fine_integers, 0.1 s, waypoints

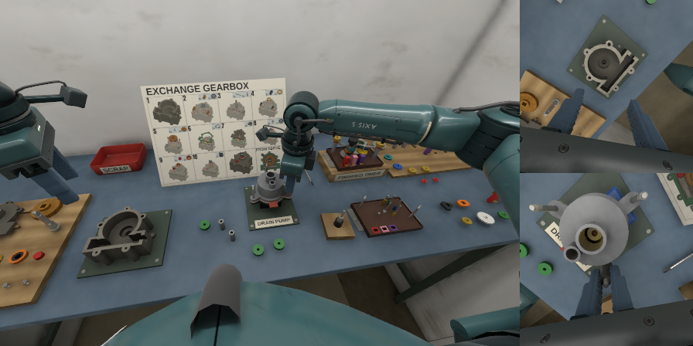R 450 -144 956, -1 0 -100, 91 -42 -1, 12. L 399 288 1087, 1 0 -100, -91 -42 -1, 58. Base. Head -9 45. Camera 110 -12 1353, 70 -11 -70, -15 -99 0
45007,-14401,95599,-26395,-16943,115,1204,39931,28799,108660,-26483,16897,-148,5766,0,0,0,-1489,7797

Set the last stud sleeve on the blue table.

45022,-14301,97199,-26271,-17081,208,8,39900,28718,108692,-26483,16896,-149,5766,-40,-35,1,-1525,7796
